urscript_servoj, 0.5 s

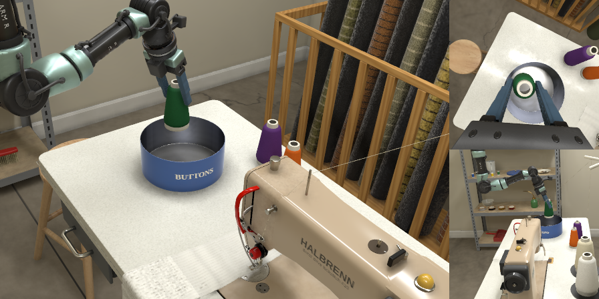R joints -92 -7 36 113 7 -86 172, 272 317 169, 15 33 -93, 91 -40 0, 47. Torso joints 777. Camera 509 -730 758, -9 82 -56, 99 15 5
servoj([-1.6069, -0.1261, 0.6200, 1.9740, 0.1267, -1.5057, 3.0061])
rq_move(106)
set_torso([0.777])

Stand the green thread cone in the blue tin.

servoj([-1.5828, -0.1484, 0.5718, 1.7518, 0.1302, -1.2602, 3.0012])
rq_move(138)
